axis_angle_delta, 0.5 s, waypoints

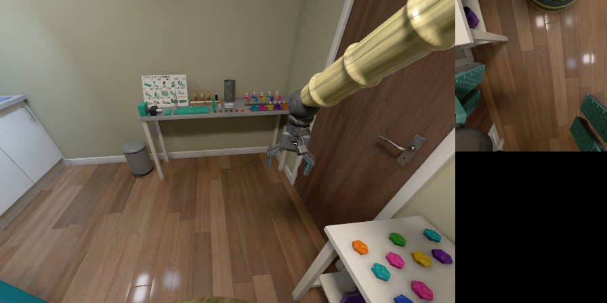R 636 -8 256, 0 0 -100, 0 100 0, 112. Base. Head 20 36. Camera 132 30 661, 76 28 -59, 35 -94 0

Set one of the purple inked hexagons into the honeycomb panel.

position: 0.0 -0.1 0.0
base: 0.0 0.0 -6.2
